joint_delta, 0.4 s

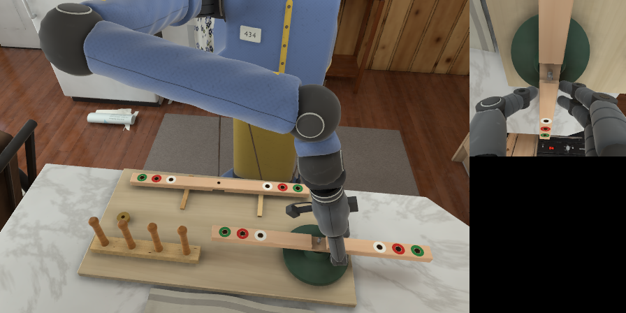R joints 103 10 -98 97 -64 13 -3, 706 238 81, -2 32 -95, -100 -8 0, 37, tips 0 -30 176, 15 29 178, -15 29 178. Torso joints 649. Base. Camera 1133 89 764, -68 -13 -72, -19 98 0

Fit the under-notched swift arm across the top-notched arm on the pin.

R520508517509484519507506t500497500i500503500m500503500 B500500500
